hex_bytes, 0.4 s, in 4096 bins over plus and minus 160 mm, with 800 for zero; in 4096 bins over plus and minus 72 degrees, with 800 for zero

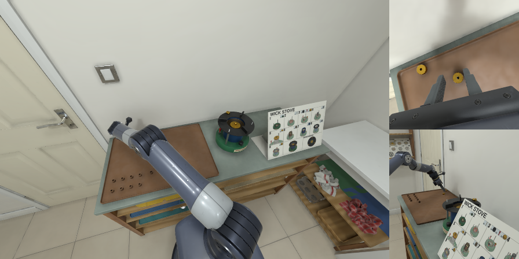R -402 694 606, -6 87 50, 99 -1 13, 39. Base. Head -16 45. Camera 747, 0 71 70, 100 0 0

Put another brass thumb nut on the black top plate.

7BE81784D800800800A46800800800800800
